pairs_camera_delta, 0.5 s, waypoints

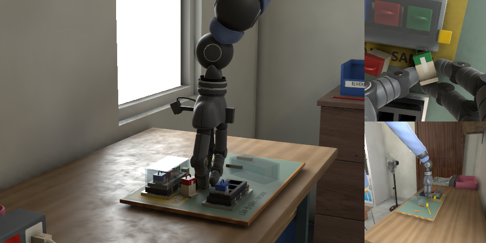R 51 116 1190, -5 98 21, 35 -18 92, 9, tips 0 -19 176, 15 20 178, -15 5 177. Camera 406, 0 -98 -21

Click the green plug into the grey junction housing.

position x=+6 y=-10 z=+8 rotation rx=+0.2 ry=+3.8 rz=+0.9 grip=-9 thumb thumb_x=+0 thumb_y=+6 thumb_z=-2 index index_x=+0 index_y=-7 index_z=-2 middle middle_x=+0 middle_y=-3 middle_z=-1
